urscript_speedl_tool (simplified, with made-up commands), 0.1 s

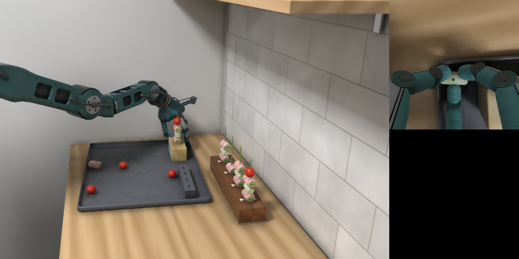R -36 557 1409, 39 92 3, -39 20 -90, 16, tips 0 -14 152, 13 8 151, -17 10 152. Base. Camera 587, 0 35 94, 100 -1 0

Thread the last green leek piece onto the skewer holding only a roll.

speedl(in_tool([0.058, -0.027, -0.152, 0.00, 0.00, 0.00]), a=5)
rq_move(253)
set_thumb([0.000, 0.000, 0.000])
set_index([0.000, 0.000, 0.000])
set_middle([0.000, 0.000, 0.000])
set_base([0.000, 0.000, 0.00])
